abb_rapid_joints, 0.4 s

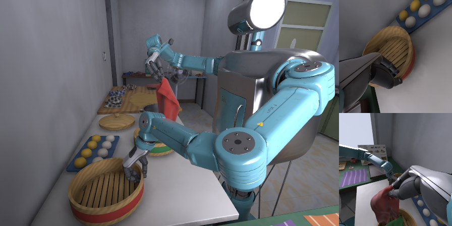R joints 96 58 -68 111 120 -66 20, 409 -126 1154, -41 40 -82, 70 71 0, 0, tips 15 39 125, 22 49 125, 7 48 125. L joints 70 28 -80 92 48 -81 69, 512 112 841, -30 -3 -95, -95 -8 30, 4, tips 15 -37 124, 21 -56 125, 4 -56 125. Torso joints 304. Base. Camera 510 601 1274, -18 -92 -36, -98 18 3
T_ROB_R: MoveAbsJ [95.5,57.9,-67.5,111.2,120.0,-66.4,20.0], vmax, fine, tool0;
T_ROB_R: g_MoveTo 0.0;
T_ROB_R: Set_thumb [14.8,38.7,125.2];
T_ROB_R: Set_index [22.0,49.0,125.3];
T_ROB_R: Set_middle [6.8,48.3,125.2];
T_ROB_L: MoveAbsJ [70.3,28.1,-79.6,92.0,48.2,-80.6,69.0], vmax, fine, tool0;
T_ROB_L: g_MoveTo 3.5;
T_ROB_L: Set_thumb [15.2,-37.2,124.3];
T_ROB_L: Set_index [20.9,-55.6,125.4];
T_ROB_L: Set_middle [3.9,-55.9,124.9];
Set_torso [304.0];
Set_base [0.0,0.0,0.0];

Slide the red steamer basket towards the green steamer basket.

T_ROB_R: MoveAbsJ [95.6,57.9,-67.5,111.2,120.0,-66.4,20.0], vmax, fine, tool0;
T_ROB_R: g_MoveTo 0.4;
T_ROB_R: Set_thumb [18.9,68.8,111.5];
T_ROB_R: Set_index [18.3,28.7,115.5];
T_ROB_R: Set_middle [5.2,39.3,120.3];
T_ROB_L: MoveAbsJ [68.5,30.9,-80.2,100.9,46.7,-83.9,74.9], vmax, fine, tool0;
T_ROB_L: g_MoveTo 0.0;
T_ROB_L: Set_thumb [16.1,-50.5,119.6];
T_ROB_L: Set_index [20.8,-47.0,121.7];
T_ROB_L: Set_middle [4.2,-52.6,122.9];
Set_base [-0.1,0.0,0.0];
